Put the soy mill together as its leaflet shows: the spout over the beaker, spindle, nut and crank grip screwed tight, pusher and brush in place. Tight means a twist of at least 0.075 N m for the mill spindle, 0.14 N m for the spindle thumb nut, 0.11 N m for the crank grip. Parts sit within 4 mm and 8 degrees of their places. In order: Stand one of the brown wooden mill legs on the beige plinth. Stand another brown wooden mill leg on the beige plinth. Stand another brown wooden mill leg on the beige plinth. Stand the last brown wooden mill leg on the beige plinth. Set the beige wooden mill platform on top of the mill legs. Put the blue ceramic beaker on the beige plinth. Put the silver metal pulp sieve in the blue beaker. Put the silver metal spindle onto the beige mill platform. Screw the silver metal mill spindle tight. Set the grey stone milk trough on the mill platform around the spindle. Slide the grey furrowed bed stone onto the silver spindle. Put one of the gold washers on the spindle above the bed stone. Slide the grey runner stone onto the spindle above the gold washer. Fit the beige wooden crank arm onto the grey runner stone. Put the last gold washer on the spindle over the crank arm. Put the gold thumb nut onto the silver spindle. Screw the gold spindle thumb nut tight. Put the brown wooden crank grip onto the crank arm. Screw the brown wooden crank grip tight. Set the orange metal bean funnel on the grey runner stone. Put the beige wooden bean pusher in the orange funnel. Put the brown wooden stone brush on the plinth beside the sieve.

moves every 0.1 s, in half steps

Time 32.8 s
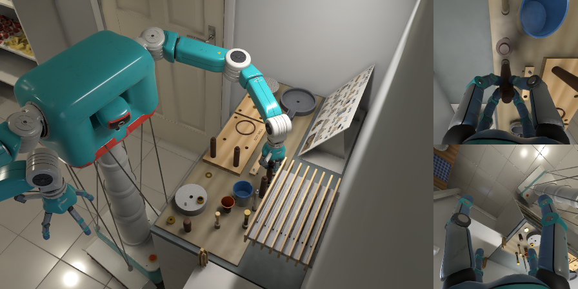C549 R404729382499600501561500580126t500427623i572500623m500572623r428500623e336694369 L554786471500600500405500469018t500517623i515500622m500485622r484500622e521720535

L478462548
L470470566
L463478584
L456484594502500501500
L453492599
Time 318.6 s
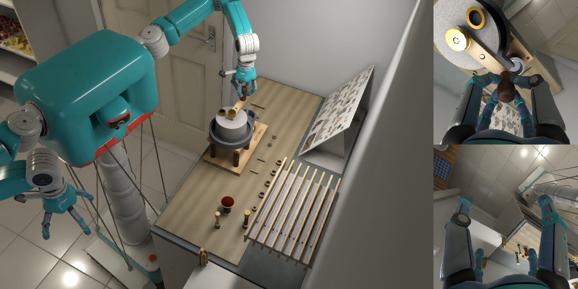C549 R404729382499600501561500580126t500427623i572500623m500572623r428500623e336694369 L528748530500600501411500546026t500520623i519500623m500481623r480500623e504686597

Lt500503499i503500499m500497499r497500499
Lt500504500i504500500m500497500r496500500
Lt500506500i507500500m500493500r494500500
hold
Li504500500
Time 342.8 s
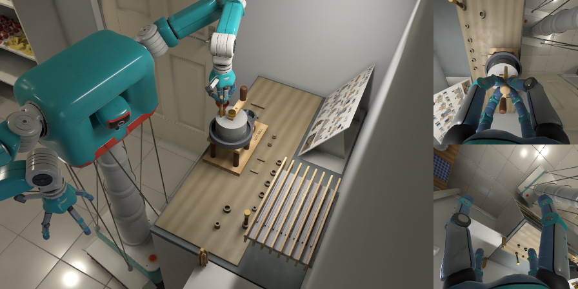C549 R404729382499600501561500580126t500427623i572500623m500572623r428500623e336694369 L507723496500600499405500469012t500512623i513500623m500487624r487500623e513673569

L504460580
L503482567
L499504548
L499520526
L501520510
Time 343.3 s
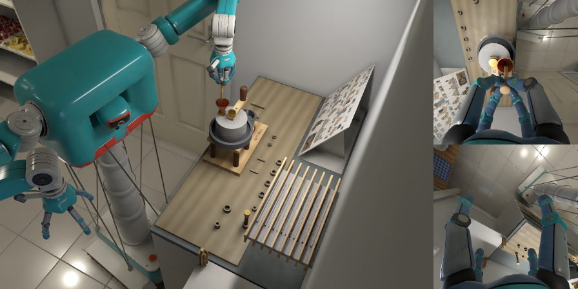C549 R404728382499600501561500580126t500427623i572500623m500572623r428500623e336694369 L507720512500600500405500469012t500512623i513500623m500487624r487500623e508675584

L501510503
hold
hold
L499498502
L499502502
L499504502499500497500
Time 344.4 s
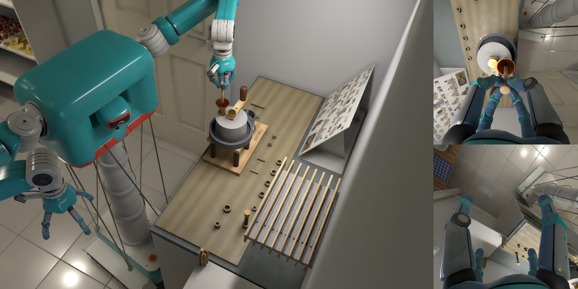C549 R404729382499600501561500580126t500427623i572500623m500572623r428500623e336694369 L508724512502600500405502469012t500512623i513500623m500487624r487500623e508677585

L499508502
L499508502
L500508500
L498508499
L497508501
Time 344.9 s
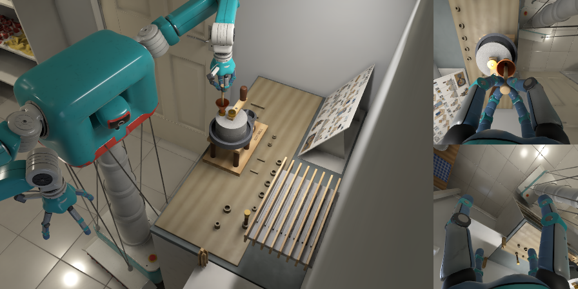C549 R404729382499600501561500580126t500427623i572500623m500572623r428500623e336694369 L508727512502600500405502469012t500512623i513500623m500487624r487500623e508677584

L499508502
L499510502e498496499
L499510502
L499508502
L499508502
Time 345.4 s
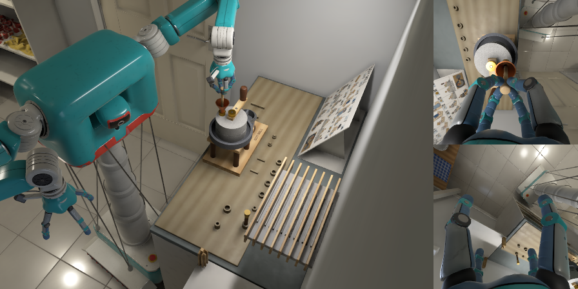C549 R404729382499600501561500580126t500427623i572500623m500572623r428500623e336694369 L508731512502600500405502469012t500512623i513500623m500487624r487500623e508677585

L499508502
L497508501
L497508501
hold
hold
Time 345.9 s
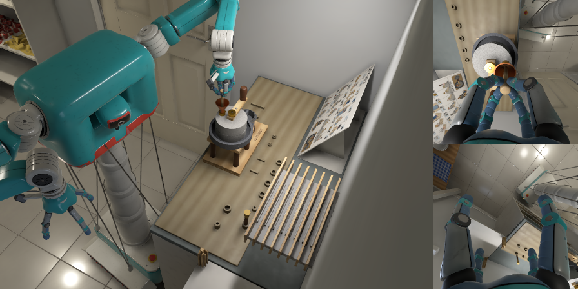C549 R404729382499600501561500580126t500427623i572500623m500572623r428500623e336694369 L507733512502600500405502469012t500512623i513500623m500487624r487500623e509678585

hold
L500504500
L500514500
L499520502
L499522502
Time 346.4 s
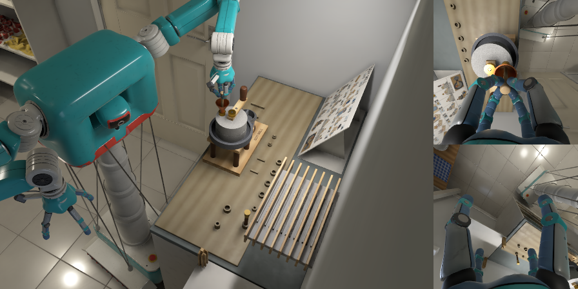C549 R404729382499600501561500580126t500427623i572500623m500572623r428500623e336694369 L508736512502600500405502469012t500512623i513500623m500487624r487500623e509679585

L499518502
L497510501
L497504501
hold
hold
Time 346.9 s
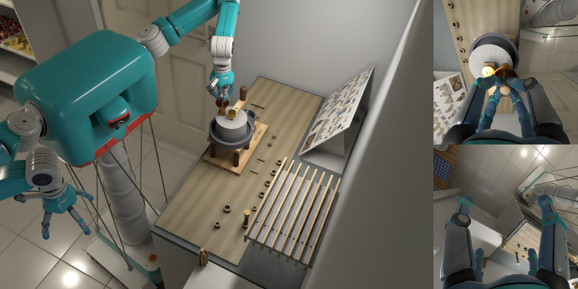C549 R404729382499600501561500580126t500427623i572500623m500572623r428500623e336694369 L507739512502600500405502469012t500512623i513500623m500487624r487500623e510680584

L500498500
hold
hold
hold
Lt500489494i486500492m500517491r514500492
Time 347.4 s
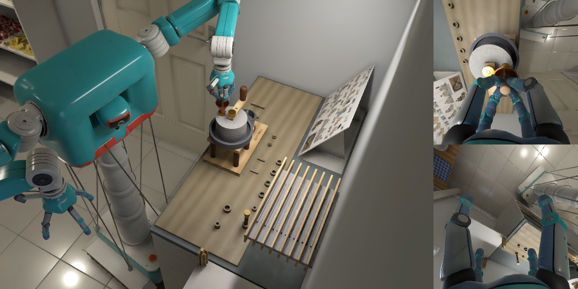C549 R404729382499600501561500580126t500427623i572500623m500572623r428500623e336694369 L508739512502600500405502469012t500512623i513500623m500487624r487500623e510680584

Lt500495498i493500497m500508497r507500497
L499500502t500501500i501500500m500499500r499500500
Lt500502500i502500500m500498500r498500500
Lt500503500i503500500m500497500r497500500
Lt500504500i503500500m500497500r496500500
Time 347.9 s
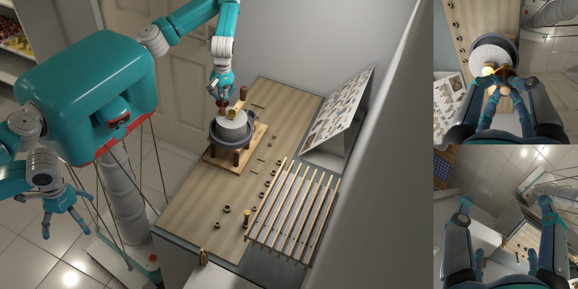C549 R404729382499600501561500580126t500427623i572500623m500572623r428500623e336694369 L508739512502600500405502469018t500515623i516500623m500484624r485500623e510680584

Lt500509500i508500500m500492500r491500500
Lm500493499r493500500
hold
hold
hold
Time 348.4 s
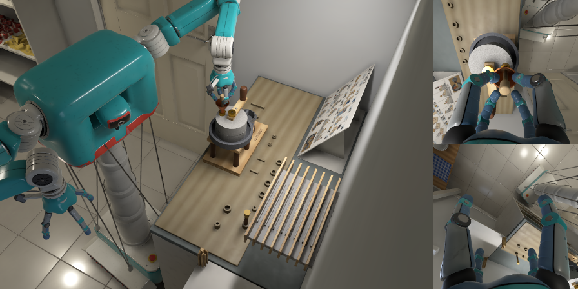C549 R404729382499600501561500580126t500427623i572500623m500572623r428500623e336694369 L508739512502600500405502469033t500524623i523500623m500477623r477500623e510680584

hold
hold
L499484502
L499464502
L502450494
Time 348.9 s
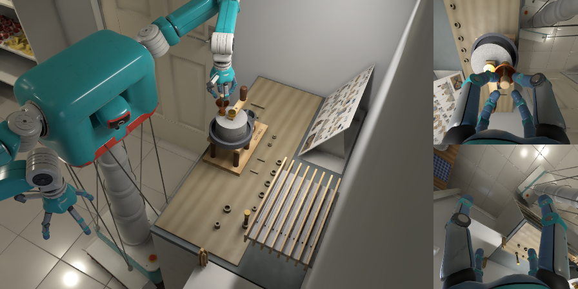C549 R404729382499600501561500580126t500427623i572500623m500572623r428500623e336694369 L508734512502600500405502469034t500524623i523500623m500477623r477500623e509679585

L504444483501500498500t500501500i501500500m500499500r498500500
L507460464499500497500t500503500i503500500m500497500r496500500
L513486441
L518514423499500497500i503500500
L520534412498500496500e526504414
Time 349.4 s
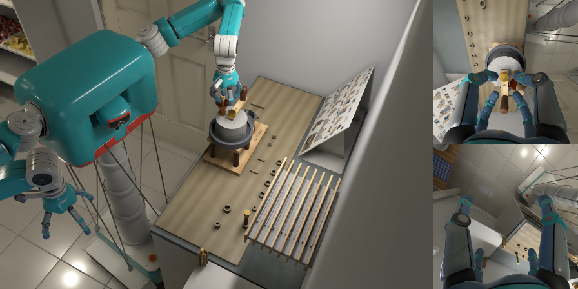C549 R404729382499600501561500580126t500427623i572500623m500572623r428500623e336694369 L511731497504600499405503469039t500526623i526500623m500474623r474500623e513677572

L523546409496500495500m500499500e524510415
L521550411496500492500e521518415
L521554415496500492500e516526415
L521558415496500495500e511530419
L519558414494500494500
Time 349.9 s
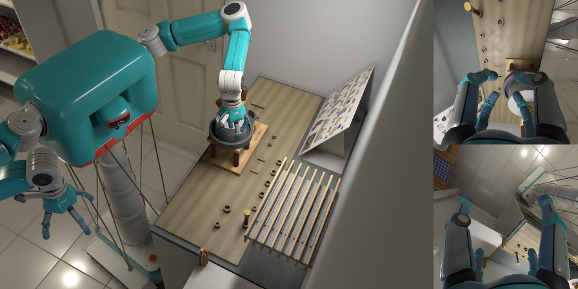C549 R404729382499600501561500580126t500427623i572500623m500572623r428500623e336694369 L518746472508600497405507469040t500527623i527500623m500473623r473500623e518682548

L519556414496500492500
L521556415496500492500
L521556415494500494500
L521556415496500495500
L519556414497502493500
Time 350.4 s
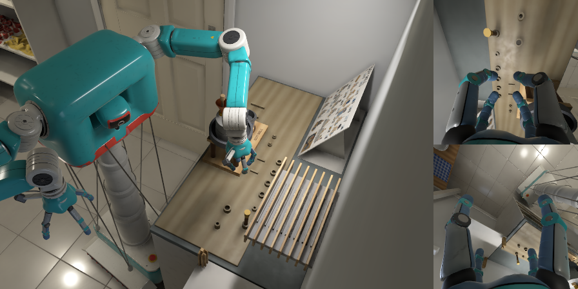C549 R404729382499600501561500580126t500427623i572500623m500572623r428500623e336694369 L524763448514599494406511468040t500527623i527500623m500473623r473500623e517694525

L519556414496500492500
L520556417494500494500
L518560423
L516564429496500495500
L511558447
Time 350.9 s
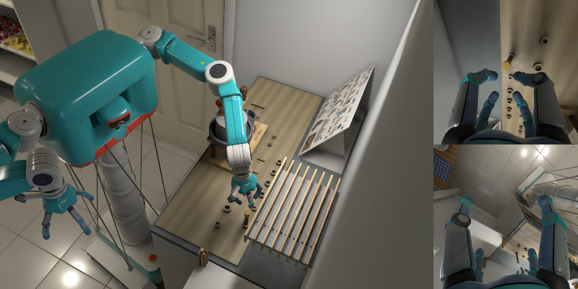C549 R404729382499600501561500580126t500427623i572500623m500572623r428500623e336694369 L529780427518598491406514468040t500527623i527500623m500473623r473500623e505710502

L507548471
L505528489
hold
L499498502
hold
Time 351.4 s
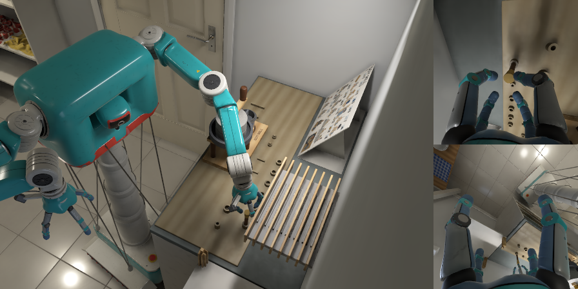C549 R404729382499600501561500580126t500427623i572500623m500572623r428500623e336694369 L530786424518598491406514468040t500527623i527500623m500473623r473500623e500716496

hold
L497510501
L496528499500502500500t500497500i498500500m500501500r501500500
L496536499t500494500i494500500m500505500r505500500
L497534501
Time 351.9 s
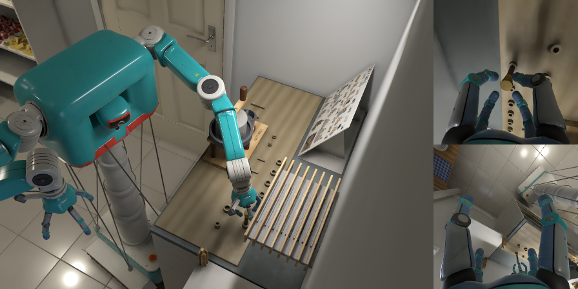C549 R404729382499600501561500580126t500427623i572500623m500572623r428500623e336694369 L530792424518598491406514469034t500523624i524500624m500475623r475500623e498720495

L497522501t500494500i494500500m500505500r505500500
Lt500494500i494500500m500505500r505500500
Lt500494500i494500500m500505500r505500500
Lt500494500i494500500m500505500r505500500
Lt500494500i494500500m500505500r505500500
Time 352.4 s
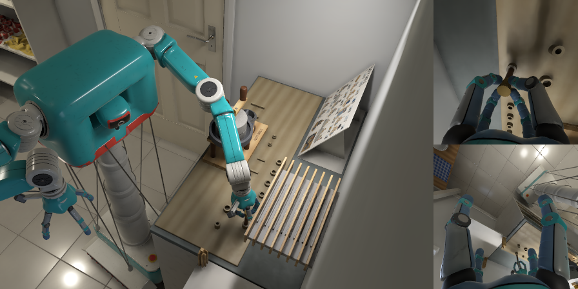C549 R404729382499600501561500580126t500427623i572500623m500572623r428500623e336694369 L529795424518598491406514469019t500514624i516500624m500482623r482500623e497722495

Lt500494500i494500500m500505500r505500500
Lt500499499i493500499m500501500r505500500
L499498502i499500499r505500500
Lt500494497i493500496m500508496r505500497
Lt500489496i487500493m500514494r511500494
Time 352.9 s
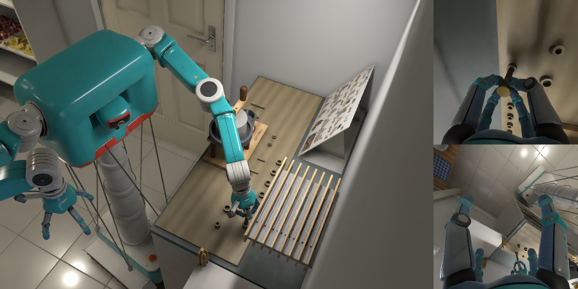C549 R404729382499600501561500580126t500427623i572500623m500572623r428500623e336694369 L530795424518598491406514469016t500512623i514500624m500483624r485500624e497722495

Lt500489495i485500492m500515493r512500493
L499482502t500491496i486500493
L499460502
L505442511
L514434526500502500500
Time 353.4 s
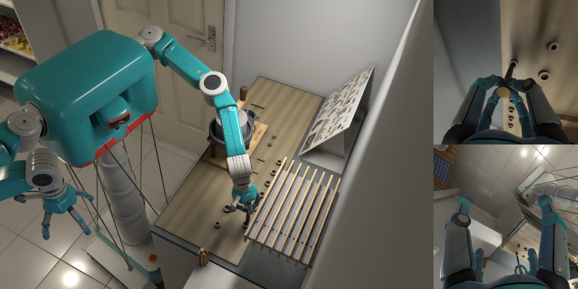C549 R404729382499600501561500580126t500427623i572500623m500572623r428500623e336694369 L531786425518598490406515469014t500511623i513500623m500483624r486500623e500717497

L525434548500504500500
L537440571500506500500
L546448586500506500500
L548456590500508500500t500490495i485500492m500516492r513500493
L549462588500508500500t500489494i484500491m500517491r514500492
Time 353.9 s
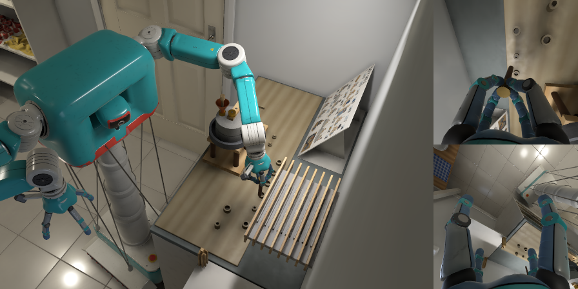C549 R404729382499600501561500580126t500427623i572500623m500572623r428500623e336694369 L542772446518598489404515475014t500510623i513500623m500483623r486500623e515704518

L551464590502508501500
L550464591502508501500
L548464593500510500500r514499492e518474584
L545466595500510500500r514499492e512474583
L540464594502510501500
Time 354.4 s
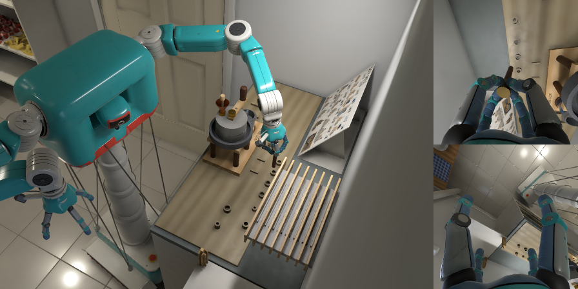C549 R404729382499600501561500580126t500427623i572500623m500572623r428500623e336694369 L556763471517598487403515483014t500510623i513500623m500484623r486500623e521697542

L532462596502510501500
L522460599500510500500
L508460602500510500500
L496460603500510500500
L485460601502510501500
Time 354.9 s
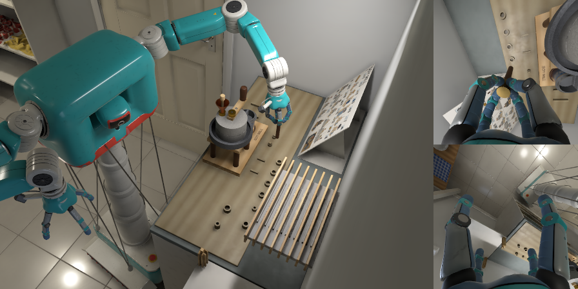C549 R404729382499600501561500580126t500427623i572500623m500572623r428500623e336694369 L559752499516598486401516493014t500510623i513500623m500484623r486500623e519691568

L475460599502510501500
L462462595499512502500t500489494i483499491m500519491r516499492
L453464591499512502500i483499490m500519490r516499491
L445464589502510501500i483499490r516499491
L442464586502510501500i483499491r516499491
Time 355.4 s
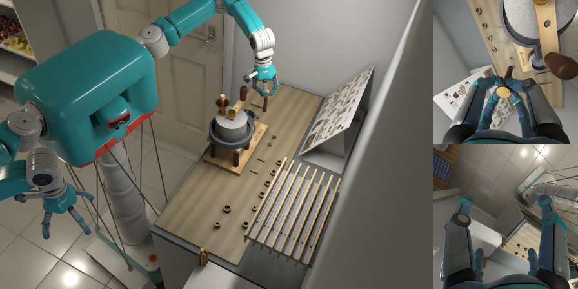C549 R404729382499600501561500580126t500427623i572500623m500572623r428500623e336694369 L547742525515598484401515504014t500510623i513500623m500484623r486500623e506686594

L440468585500510500500i483499491r516499491
L439472587500510500500i483499491r516499491
L438484588501508503500i483499491r516499491
L439500587501508503500i483499491r516499491
L446526577500508500500i483499491r516499491e417508555
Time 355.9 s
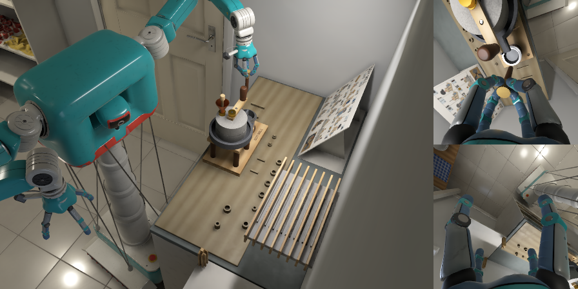C549 R404728382499600501561500580126t500427623i572500623m500572623r428500623e336694369 L530739548513598483402515512014t500510623i513500623m500484623r486500623e484684615

L454552565500508500500i483498491r516498491
L465574549500508500500i483498491r516498491
L477592535502506501500i483498491r516498491
L487602520502506501500i483498491r516498491
L494606508500506500500i483498491r516498491
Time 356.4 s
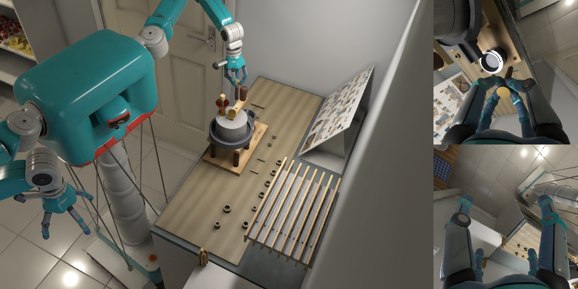C549 R404729382499600501561500580126t500427623i572500623m500572623r428500623e336694369 L523764558512598483403515519014t500510623i513500624m500484623r486500623e473685620

L498602503i483498491r516498491
L499598502i483498491r516498491
L497582501500500500500i483498491r516498491
L497560501i483498490r516498491
L499532502i483498490r516498491
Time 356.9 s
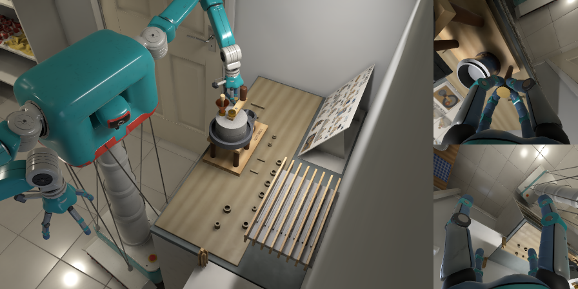C549 R404729382499600501561500580126t500427623i572500623m500572623r428500623e336694369 L523786559511598483403515520014t500510623i513500623m500484623r486500623e486687615

Li483498490r516498491
L500498500i483498491r516498491
Li483498491r516498491
L500498500i483498491r516498491
Li483498491r516498491
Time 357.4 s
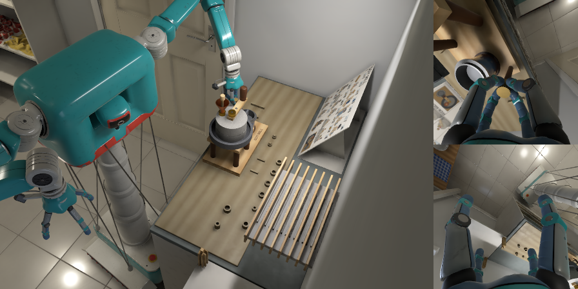C549 R404729382499600501561500580126t500427623i572500623m500572623r428500623e336694369 L523787558512598482403515520014t500510623i513500624m500484623r486500623e487688614

Li483498490r516498491
L500498500i483498490r516498491
Li483498490r516498491
Li483498491r516498491
Li483498491r516498491
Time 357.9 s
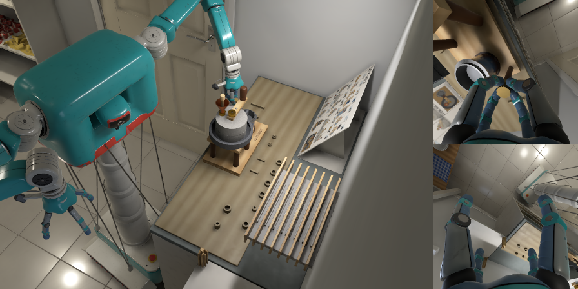C549 R404729382499600501561500580126t500427623i572500623m500572623r428500623e336694369 L523787558512598482403515520014t500510623i513500623m500484623r486500623e487688614

L499498502i483497491r516498491
Li483497490r516497491
L502502501501500503500i483497490r516497491
L506504499502500504500i483497490r516497491
L506504499502500504500i483497491r516497491
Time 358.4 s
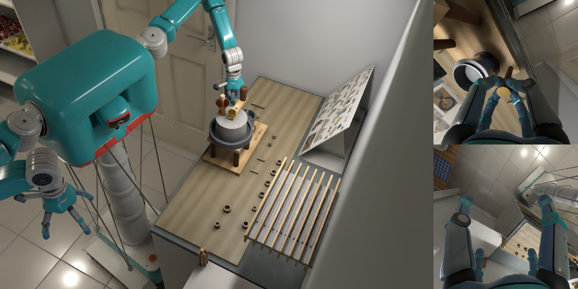C549 R404729382499600501561500580126t500427623i572500623m500572623r428500623e336694369 L524788558510598483403513520014t500510623i513500623m500484623r486500623e488688613

L506502499503500502500i483497491r516497491
L503504499i483497491r516497491
L500508500i483497490r516497491
L499510502i483497490r516497491
L499508502i483497490r516497490
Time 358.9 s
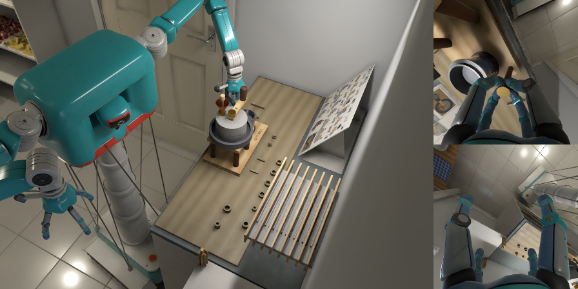C549 R404729382499600501561500580126t500427623i572500623m500572623r428500623e336694369 L524790558509598485403512520014t500510623i513500623m500484623r486500623e491689612

L497508501i483497490r516497490
L497508501i483497491r516497491
L500508500i483497490r516497491
L502506501i483497490r516497491
Li483497490r516497491
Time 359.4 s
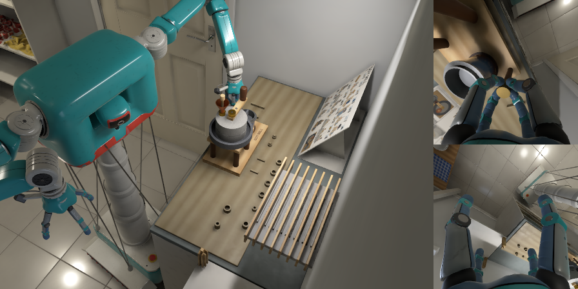C549 R404729382499600501561500580126t500427623i572500623m500572623r428500623e336694369 L524793558509598485403512520013t500510623i512500623m500484623r486500622e492690611

L499500502i483497490r516497491
Li483497490r516497491
Li483497490r516497491
Lt500493496i489498494m500513494r511498494
Lt500498499i497500499m500503499r503500499
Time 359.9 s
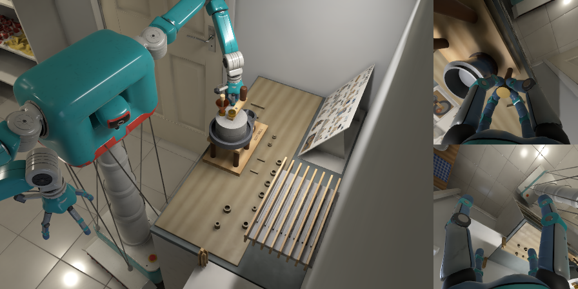C549 R404729382499600501561500580126t500427623i572500623m500572623r428500623e336694369 L524793558509598485403512520014t500510623i513500623m500483623r486500622e492690611

Lt500501500i501500500m500499500r499500500
Lt500502500i502500500m500498500r498500500
Lt500504500i503500500m500497500r496500500
Lt500507500i506500500m500495500r494500500
Lt500514500i512500499m500489499r487500500
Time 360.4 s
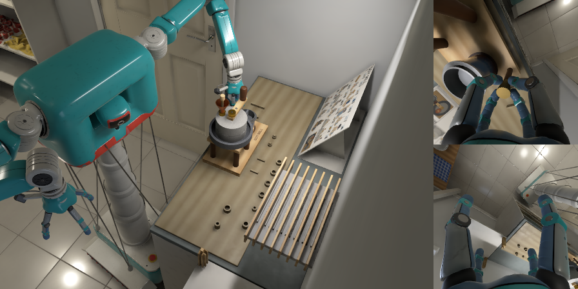C549 R404729382499600501561500580126t500427623i572500623m500572623r428500623e336694369 L524793558509598485403512520024t500516623i517500624m500479624r481500623e492690611

Lm500492500r491500501
Li508500500m500496500
hold
Lr499500500
hold
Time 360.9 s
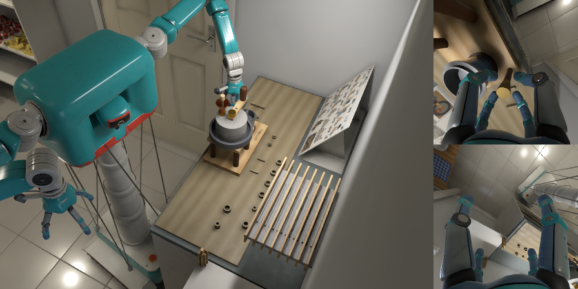C549 R404729382499600501561500580126t500427623i572500623m500572623r428500623e336694369 L524793558509598485403512520040t500526623i527500623m500473623r474500623e492690611

L500490500
L500474500
L500452500
L500424500502500501500
L507406497e457490524
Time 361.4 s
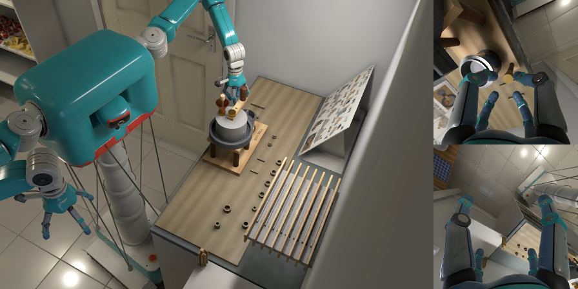C549 R404729382499600501561500580126t500427623i572500623m500572623r428500623e336694369 L525780558509599485403512520040t500527623i527500623m500473623r473500623e487687614

L516402494503500502500
L527408489505500503500
L540422484
L553440478503500502500
L568460474505500503500
